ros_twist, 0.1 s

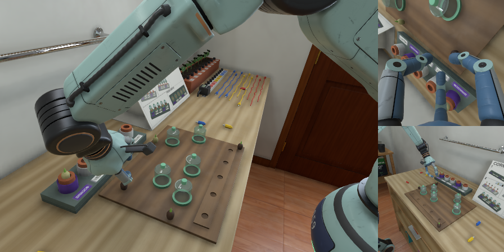R 552 87 103, 9 -60 -80, 13 80 -59, 31, tips 0 -24 147, 20 12 147, -21 12 146. Base. Camera 279 454 481, 26 -83 -49, -93 -35 11

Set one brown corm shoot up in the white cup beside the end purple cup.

twist: {linear: {x: 0.010, y: -0.016, z: -0.005}, angular: {x: 0.61, y: 0.00, z: -0.34}}
gripper: {position: 0.031}
thumb: {thumb_x: 0.000, thumb_y: 0.000, thumb_z: 0.000}
index: {index_x: 0.000, index_y: 0.000, index_z: 0.000}
middle: {middle_x: 0.000, middle_y: 0.000, middle_z: 0.000}
cmd_vel: {linear: {x: 0.000, y: 0.000}, angular: {z: 0.00}}
